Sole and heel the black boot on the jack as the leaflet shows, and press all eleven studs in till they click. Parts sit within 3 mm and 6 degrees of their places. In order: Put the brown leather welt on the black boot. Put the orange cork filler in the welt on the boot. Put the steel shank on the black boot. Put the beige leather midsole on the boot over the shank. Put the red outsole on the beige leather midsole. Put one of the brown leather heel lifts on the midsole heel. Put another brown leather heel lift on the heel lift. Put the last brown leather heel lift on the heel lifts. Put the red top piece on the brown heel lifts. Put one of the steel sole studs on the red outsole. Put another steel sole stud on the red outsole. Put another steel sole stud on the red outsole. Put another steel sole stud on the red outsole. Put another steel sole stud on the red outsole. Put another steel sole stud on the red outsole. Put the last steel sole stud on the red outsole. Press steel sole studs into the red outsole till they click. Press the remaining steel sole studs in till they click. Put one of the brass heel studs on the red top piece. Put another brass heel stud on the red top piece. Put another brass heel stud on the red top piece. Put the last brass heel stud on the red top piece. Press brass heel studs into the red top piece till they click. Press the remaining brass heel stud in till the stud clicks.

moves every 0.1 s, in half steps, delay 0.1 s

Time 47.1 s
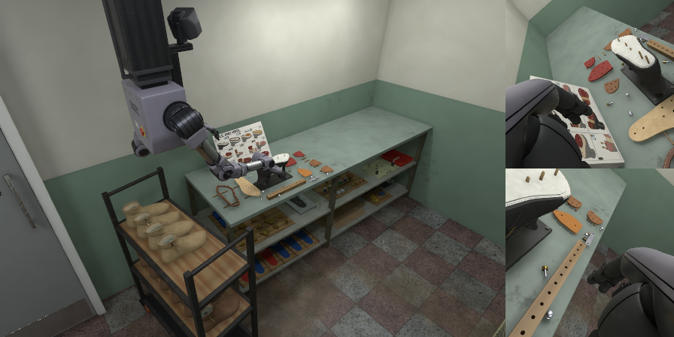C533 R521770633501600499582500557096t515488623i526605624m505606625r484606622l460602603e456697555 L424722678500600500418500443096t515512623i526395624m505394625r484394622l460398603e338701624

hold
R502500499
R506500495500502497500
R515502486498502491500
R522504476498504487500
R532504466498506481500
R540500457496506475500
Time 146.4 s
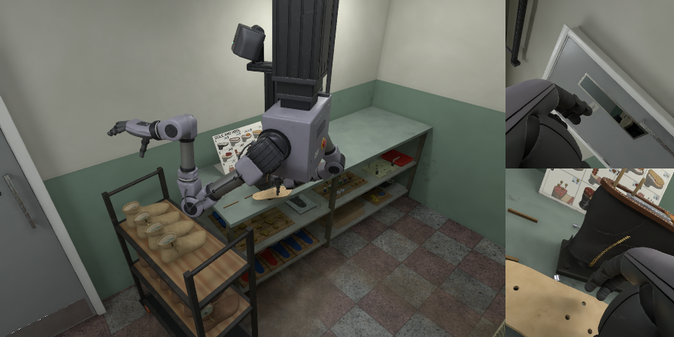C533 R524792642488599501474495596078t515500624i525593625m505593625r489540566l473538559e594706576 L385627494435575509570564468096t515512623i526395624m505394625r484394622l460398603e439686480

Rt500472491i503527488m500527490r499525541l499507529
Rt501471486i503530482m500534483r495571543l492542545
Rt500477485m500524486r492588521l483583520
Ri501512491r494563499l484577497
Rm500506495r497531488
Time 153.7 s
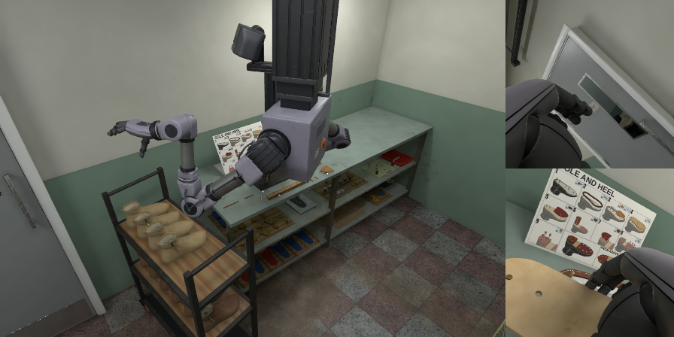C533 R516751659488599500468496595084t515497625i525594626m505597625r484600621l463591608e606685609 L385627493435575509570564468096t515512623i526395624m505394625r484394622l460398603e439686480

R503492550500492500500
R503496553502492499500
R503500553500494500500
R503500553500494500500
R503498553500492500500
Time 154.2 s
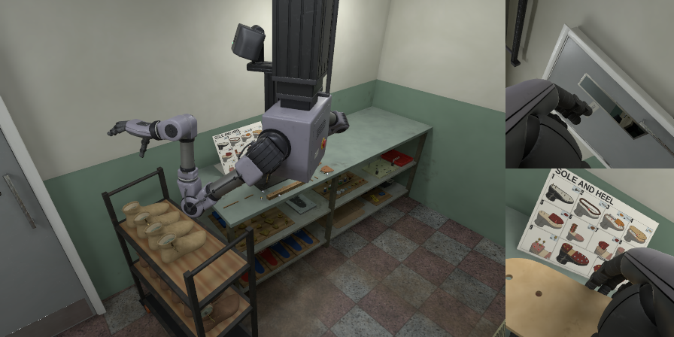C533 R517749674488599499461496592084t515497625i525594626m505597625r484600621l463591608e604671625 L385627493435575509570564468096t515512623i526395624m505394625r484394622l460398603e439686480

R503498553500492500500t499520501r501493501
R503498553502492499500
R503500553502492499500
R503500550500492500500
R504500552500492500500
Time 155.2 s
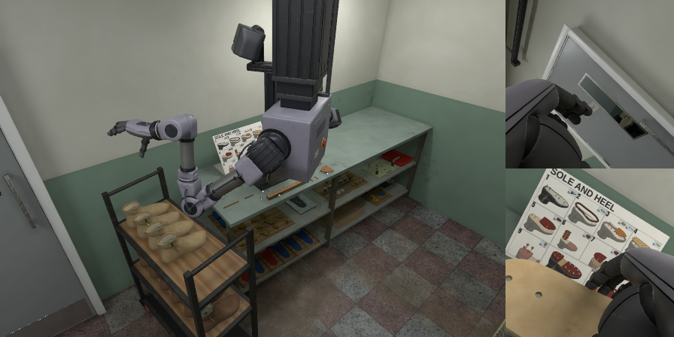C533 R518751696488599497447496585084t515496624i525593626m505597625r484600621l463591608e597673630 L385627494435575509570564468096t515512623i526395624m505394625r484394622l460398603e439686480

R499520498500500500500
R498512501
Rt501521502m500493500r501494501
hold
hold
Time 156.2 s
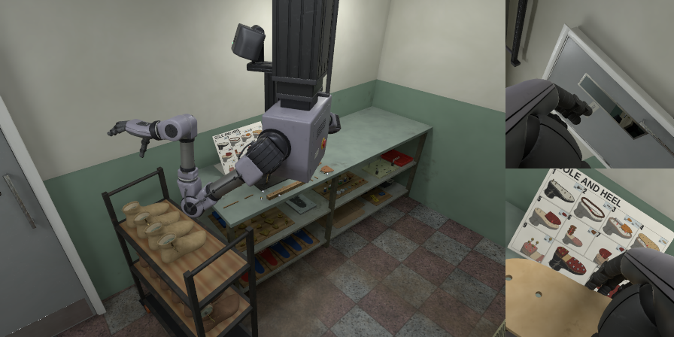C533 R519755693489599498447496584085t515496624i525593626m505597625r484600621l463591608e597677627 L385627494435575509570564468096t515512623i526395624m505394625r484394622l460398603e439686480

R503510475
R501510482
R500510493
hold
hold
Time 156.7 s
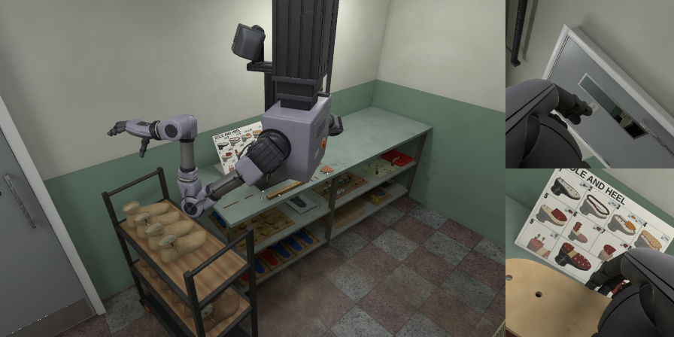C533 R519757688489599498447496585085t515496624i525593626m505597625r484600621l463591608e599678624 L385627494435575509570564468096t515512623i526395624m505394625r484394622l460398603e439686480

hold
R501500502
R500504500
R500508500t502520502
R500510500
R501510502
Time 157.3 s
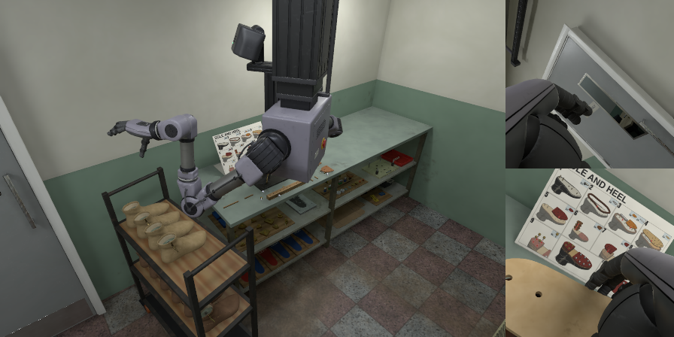C533 R519758688489599498447496585085t515496624i525593626m505597625r484600621l463591608e599680623 L385627494435575509570564468096t515512623i526395624m505394625r484394622l460398603e439686480

R500510500
R500510500
R500510500502500499500
R500500500500500500500
R499496498500500500500t500521501m500494500r500496501
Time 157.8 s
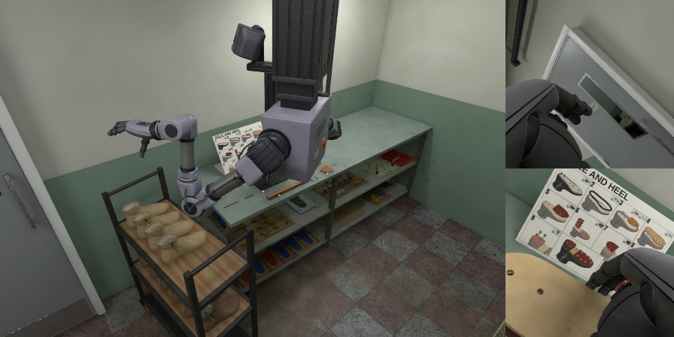C533 R519761688489599499447496585085t516495624i525593626m505596625r485599622l463591608e598683621 L385627494435575509570564468096t515512623i526395624m505394625r484394622l460398603e439686480

hold
hold
R498500501
hold
hold
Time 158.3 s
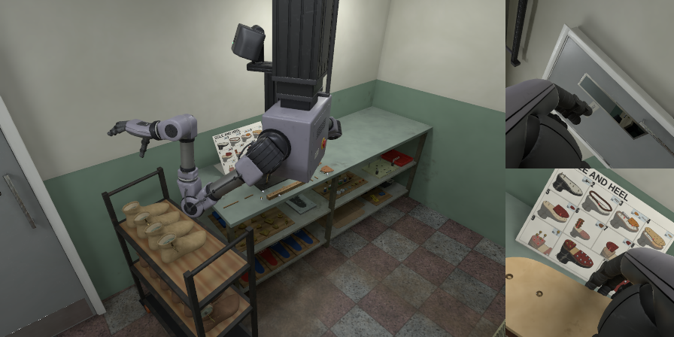C533 R519760688489599498447496585084t515496624i525593626m505597625r484600622l463591608e598682622 L385627494435575509570564468096t515512623i526395624m505394625r484394622l460398603e439686480

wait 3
R501500502
R500500503
R498502501
R497500500
R496500498
hold
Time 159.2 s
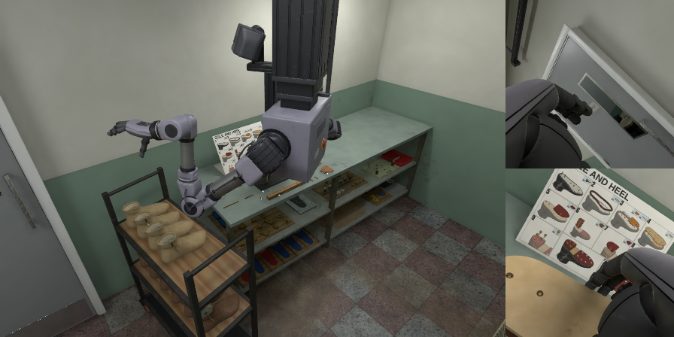C533 R519761688489599498447496585084t515496624i525593626m505597625r484600622l463591608e597683621 L385627493435575509570564468096t515512623i526395624m505394625r484394622l460398603e439686480

R500500497
hold
R502500499
R501500502
hold
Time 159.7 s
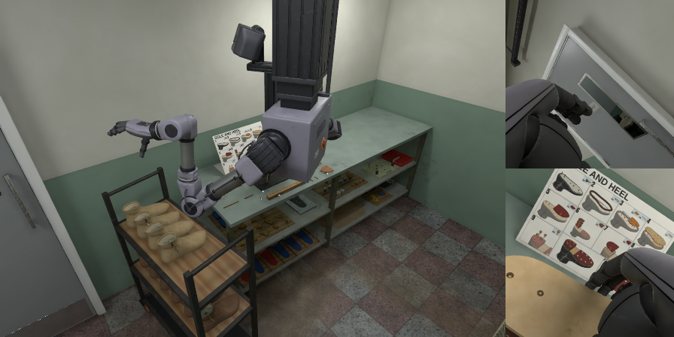C533 R519761688489599498447496585084t515496624i525593626m505597625r484600622l463591608e598683621 L385627494435575509570564468096t515512623i526395624m505394625r484394622l460398603e439686480

R498498501
hold
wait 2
R500502500
R500506500
R499510498
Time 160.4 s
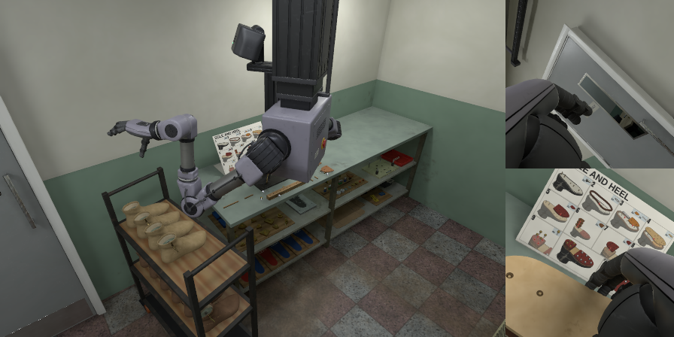C533 R519761688489599498447495585084t515496624i525593626m505597625r484600622l463591608e597683621 L385627494435575509570564468096t515512623i526395624m505394625r484394622l460398603e439686480

R497512500
R498512501t502521502m499494500r500496501
R500512500
R500510500
hold
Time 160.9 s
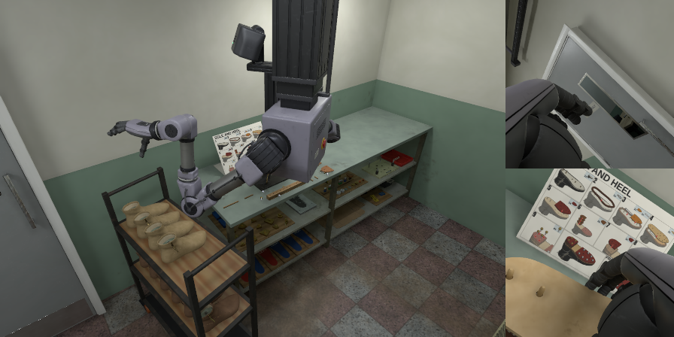C533 R519764688489599499447496585084t515496624i525593626m505597625r484600622l463591608e596686620 L385627494435575509570564468096t515512623i526395624m505394625r484394622l460398603e439686480

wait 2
Rt501512502i500495501m500496501r500498500
Rt500502500i500499500m500499500r500499500
Rt500499500i500501500m500501500r500501500
Rl500501500
Ri500501500m500501500r500501500
Rt500500501i500501500m500501500r500501500l500502499
R500500500t500497500i500504500m500504500r500504500l499504499
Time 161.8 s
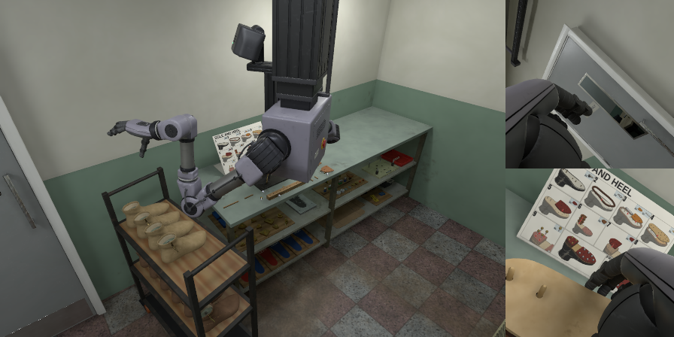C533 R519764688489599498447496585088t515493624i525595626m505598625r484601622l463592608e596686619 L385627493435575509570564468096t515512623i526395624m505394625r484394622l460398603e439686480

Rt500494499i501508500m500507500r499507499l499507497
Rt500496499i501507499
Rt500498500m500503500r500502499l498507497
Ri500502500r500499500
Rr500498501
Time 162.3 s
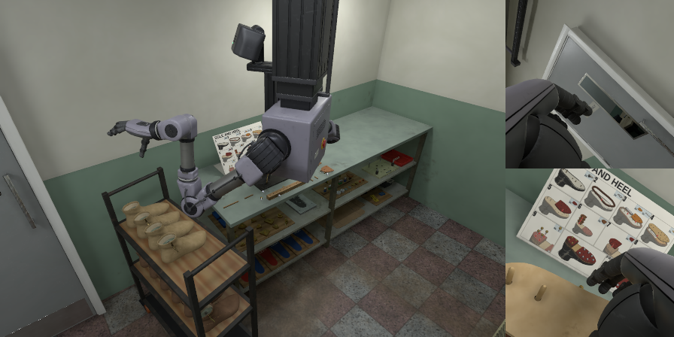C533 R519764688489599499447496585096t515489623i526604625m505605625r484607621l461599605e596686619 L385627494435575509570564468096t515512623i526395624m505394625r484394622l460398603e439686480

Rr500498501
hold
R500498500
R500492500
R500484500
R500474500
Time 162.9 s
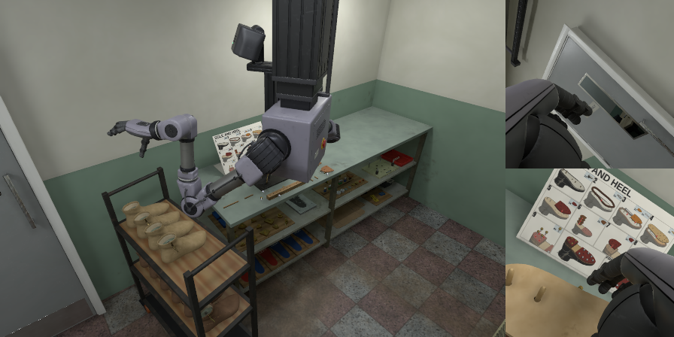C533 R519763688489599499447495585096t515489623i526604625m505605625r484605622l461600604e596685620 L385627494435575509570564468096t515512623i526395624m505394625r484394622l460398603e439686480

R500464500
R498458501
R500460500
R500470500
R500480500
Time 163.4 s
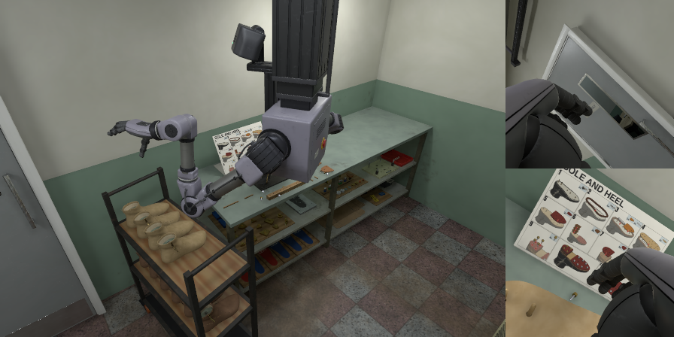C533 R519754688489599499447495585096t515489623i526604625m505605625r484605622l461600604e600674627 L385627494435575509570564468096t515512623i526395624m505394625r484394622l460398603e439686480

R500490500
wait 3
R500500500
hold
hold
R502500499
hold
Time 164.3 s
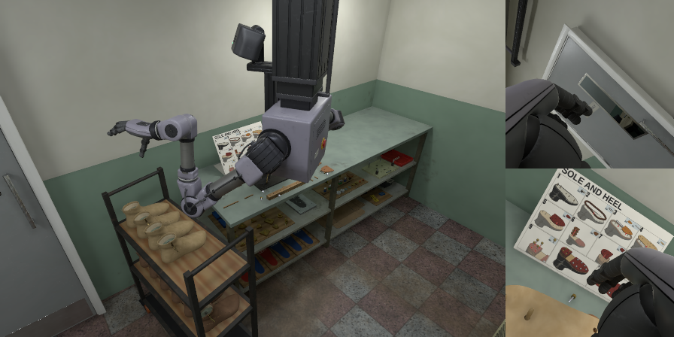C533 R519752688489599498447496585096t515489623i526604625m505605625r484605622l461600604e601671628 L385627494435575509570564468096t515512623i526395624m505394625r484394622l460398603e439686480

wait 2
B499500501
B497497503
B493494507
B488490511
B482486516
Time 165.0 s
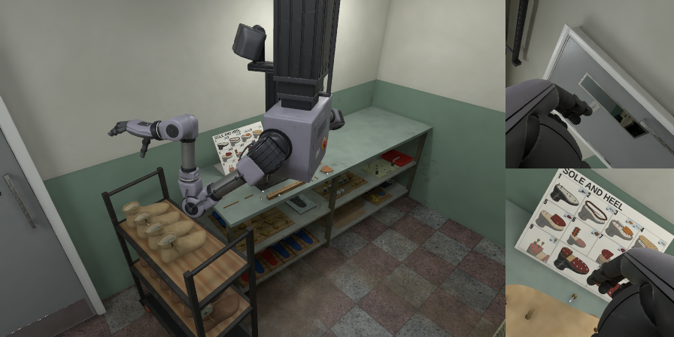C533 R519752688489599498446495584096t515489623i526604625m505605625r484605622l461600604e602671629 L387627493435575508570564469096t515512623i526395624m505394625r484394622l460398603e441686479

B478482520
R501500502 B474478524
B471475527
B466472532
B462468536
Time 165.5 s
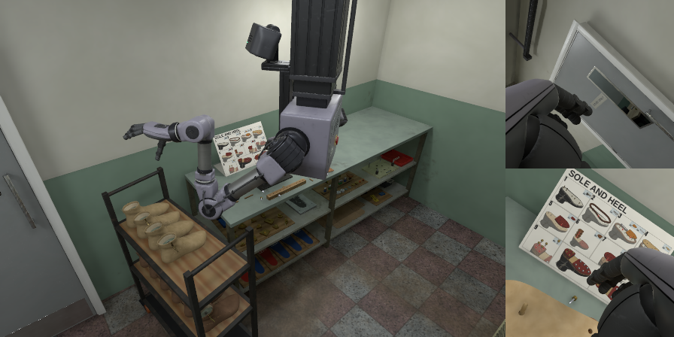C533 R521752691489599497439496579096t515489623i526604625m505605625r484605622l461600604e609671640 L406627484434575502572564475096t515512623i526395624m505394625r484394622l460398603e464686475

B459465539
B457463541
B454460544
B451457547
B448454550
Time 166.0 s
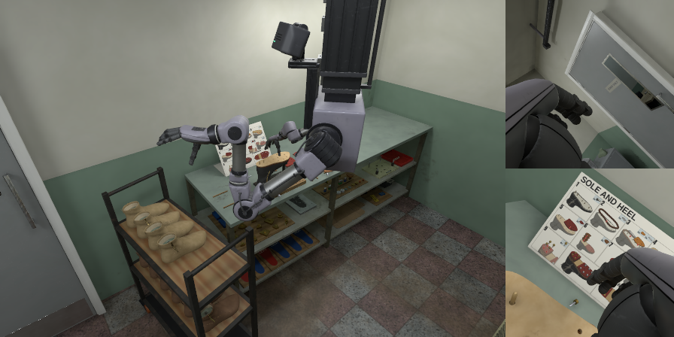C533 R523752695490599496428496570096t515489623i526604625m505605625r484605622l461600604e618672658 L439627474435575493575564485096t515512623i526395624m505394625r484394622l460398603e499686473

B446452552
B444451554
B443450555
B441449556
B441448557
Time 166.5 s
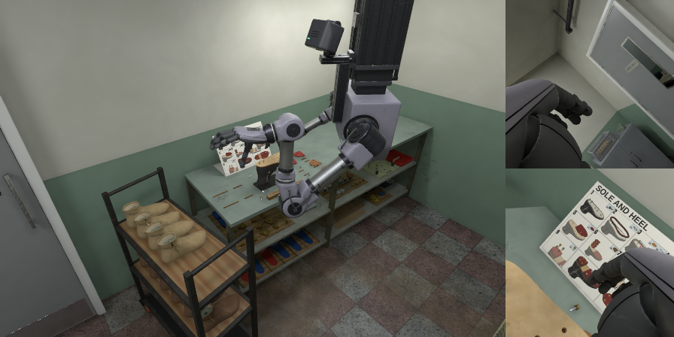C533 R525752700491599494418496556096t515489623i526604625m505605625r484605622l461600604e624672678 L480627468437575482577564498096t515512623i526395624m505394625r484394622l460398603e535686477

B441447558
B441447557
B441448556
B443450555
B443450555
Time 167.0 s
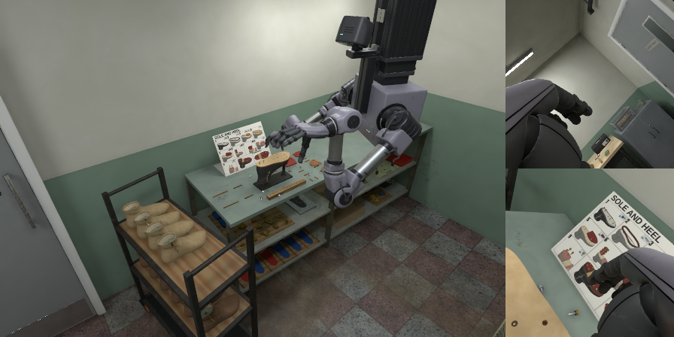C533 R527752707492599493408496539096t515489623i526604625m505605625r484605622l461600604e628672705 L529628471442575470575564514096t515512623i526395624m505394625r484394622l460398603e581686490

B445452553
B446452552
B448454550
B451457547
B453459546
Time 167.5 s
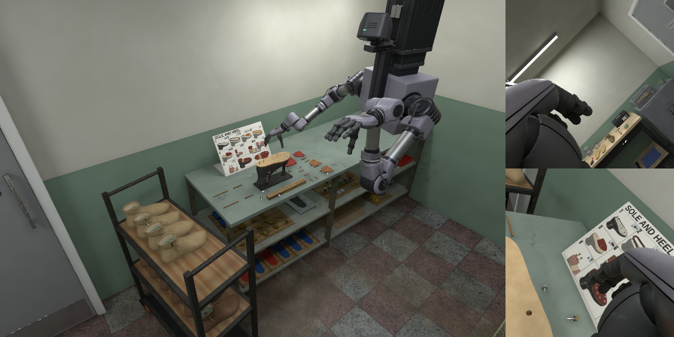C533 R526752714494599491402496519096t515489623i526604625m505605625r484605622l461600604e625671735 L576627483449575458571564529096t515512623i526395624m505394625r484394622l460398603e627686515

B456463542
B460466538
B462468535
B466472532
B470475529
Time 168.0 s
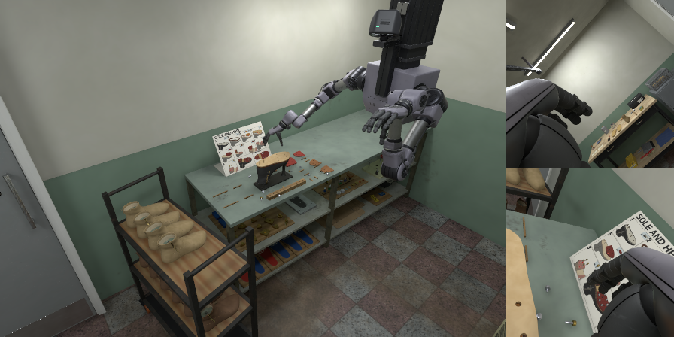C533 R525752718495599491400496506096t515489623i526604625m505605625r484605622l461600604e621671749 L605628496455575452567564538096t515512623i526395624m505394625r484394622l460398603e648686531

B475479524
B479482519
B482486516
B487490512
B492494508
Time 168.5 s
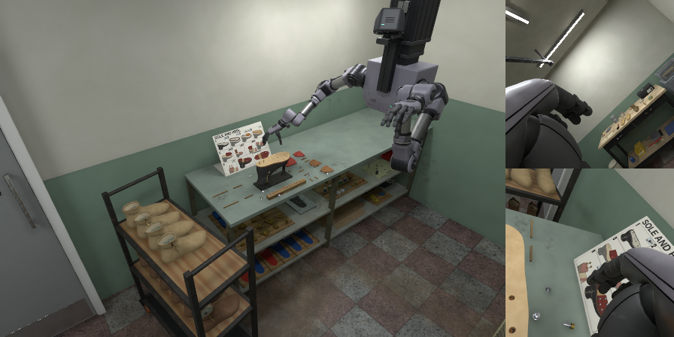C533 R524752721496599490400496498096t515489623i526604625m505605625r484605622l461600604e617671760 L622628506459575448563564544096t515512623i526395624m505394625r484394622l460398603e662686545

hold
hold
hold
R508512514502494493500t500499500i500501500m500501500r500501500
R516526531506490485500t500496498i500504498m500505498r500504498l499506496
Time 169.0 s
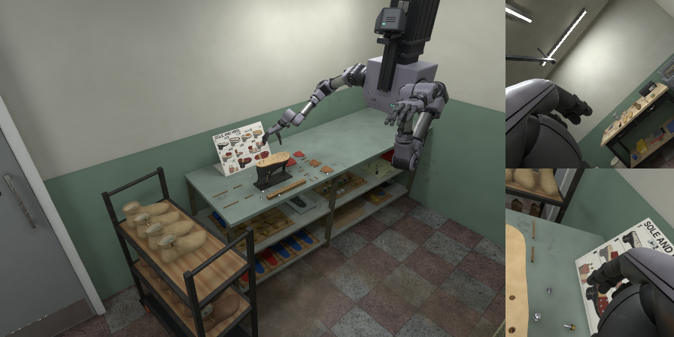C533 R524753721496599490400496496096t515489623i526604625m505605625r484605622l461600604e616671761 L625627507460575448563564544096t515512623i526395624m505394625r484394622l460398603e664686547

R525540549510484477500t500493496i501508496m500508496r499507496l499505497
R530548560511478474500t500489495i501510494m500510495r499508495l498510494
R540558573509472473500t500491496i501513493m500509494r499508495
R545566582506470475500i501510494m500506496r499507496l499505496
R549568584499470486500i501504497l499503497
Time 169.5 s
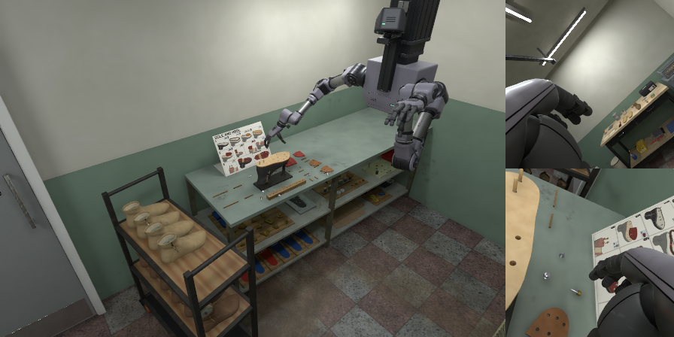C533 R532765736518598499404517478096t515477618i527615619m505616619r483615616l459608599e614670761 L625627507460575448563564544096t515512623i526395624m505394625r484394622l460398603e664686547

R548566579493472498500l499503497
R546558573493476508500
R541552564494480515500
R539546561496484518500
R538544557497486520500l499503498
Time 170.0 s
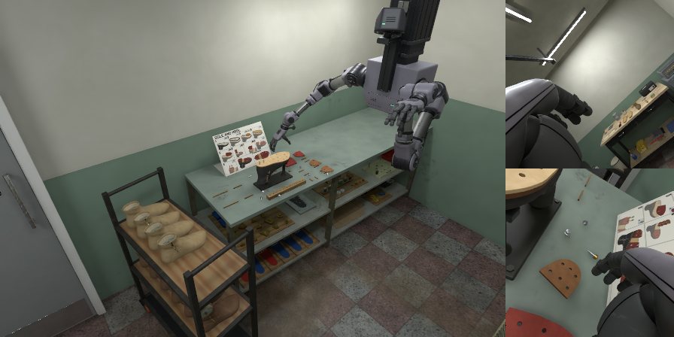C533 R544780755515599498410512458096t515476617i527617617m505618618r483618615l459608599e615673760 L625627507460575448563564544096t515512623i526395624m505394625r484394622l460398603e664686547

R532538549497488520500
R522528536498492517500l499503497
R513518520497494512500l499503497
R506508508
Rl499502498
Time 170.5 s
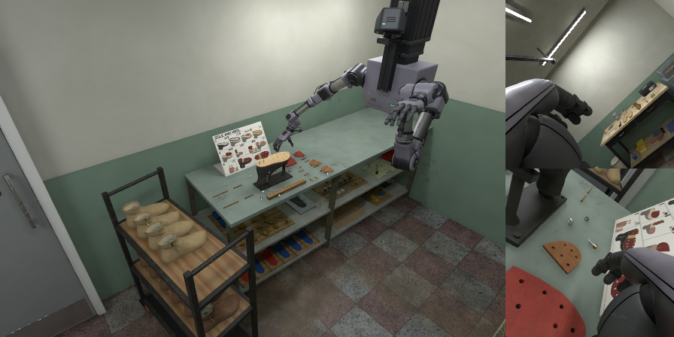C533 R549788764501600497413499451096t515476617i527617617m505618618r483618615l458610598e615678757 L625627507460575448563564544096t515512623i526395624m505394625r484394622l460398603e664686547

hold
hold
R505514486501500502500
R511528472
R518542454502500503500
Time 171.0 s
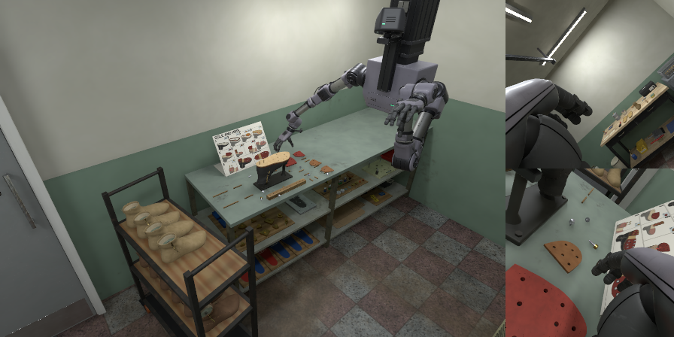C533 R550789764500600497413499450096t515476617i527617617m505618618r483618615l459609598e615679756 L625628507460575448563564544096t515512623i526395624m505394625r484394622l460398603e664686547

R520548450
R518550451502500503500
R514550459502500503500
R507544477
R505540486
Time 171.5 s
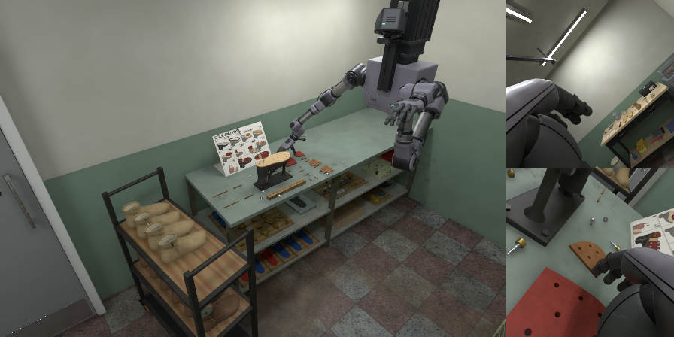C533 R554801752498600499413497450096t515476617i527617617m505618618r483618615l459609598e620688750 L625627507460575448563564544096t515512623i526395624m505394625r484394622l460398603e664686547

R501526494
R500518497
hold
hold
hold
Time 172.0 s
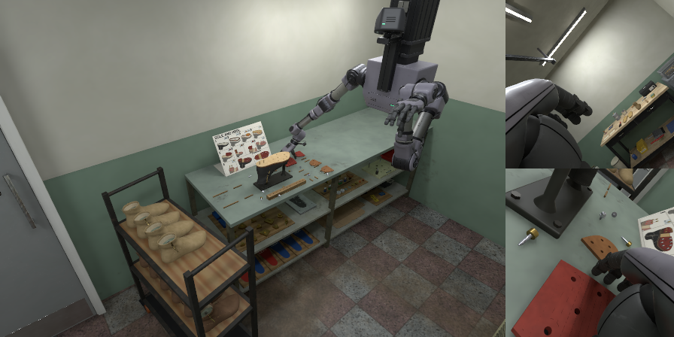C533 R555807750497600499413497450096t515476617i527617617m505618618r483618615l459609598e616694742 L625627507460575448563564544096t515512623i526395624m505394625r484394622l460398603e664686547

Ri500498501m500499501r500498501l502493505
R500500500t501504501i499494504m500495504r501494504l502489507
Rt501508503i499491505m500492505r501491506l503488507
Rt500510505i499489506m500489506r501489506l501495503
Rt500510505i499489505m500489504r501489504l501497501
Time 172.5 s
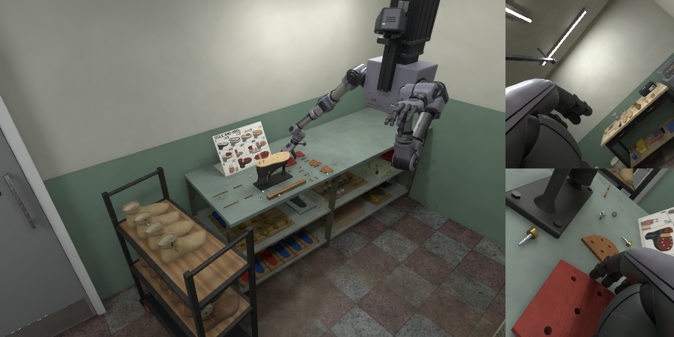C533 R555807750498600499413497450096t515482620i526610622m505611623r484610620l461597606e616694743 L625627507460575448563564544096t515512623i526395624m505394625r484394622l460398603e664686547

Rt500505502i500501499m500489502r501489502l500498501
Rt500507502i500498501m500500499r500501500l499502499
Rt500518505i500494502m500499500r500498500
Rt500528506i499487504m500497501r500497501
Rt500528505i499486504m500493502r500498501
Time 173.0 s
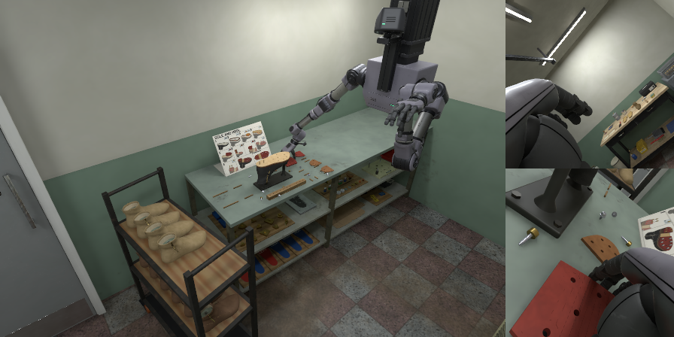C533 R555807751498600499413497450096t515485622i526609623m505608624r484607621l461599605e616693743 L625628507460575448563564544096t515512623i526395624m505394625r484394622l460398603e664686547

Rt500528505i499486504m500492501r500494502
Ri499486504r500498501
Ri499486504r500497501
Ri499486504m500493501r500497501
hold
R499500498
R499492498
R499482498
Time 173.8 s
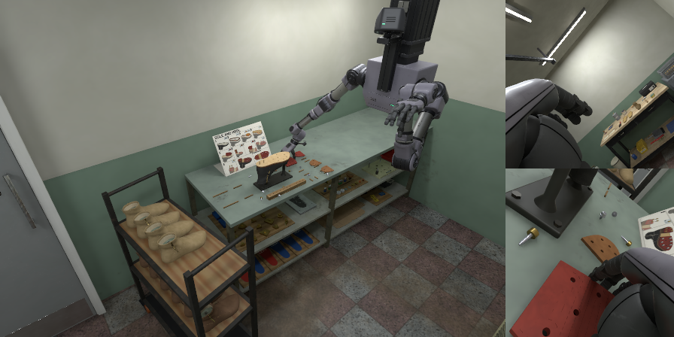C533 R555807751498600499413498450096t515486622i526608623m505608624r484607621l461599605e617693744 L625628507460575448563564544096t515512623i526395624m505394625r484394622l460398603e664686547

R496468498499500498500
R489456496499500496500
R476444488496498488500
R465438484494498482500
R451430479491500474500
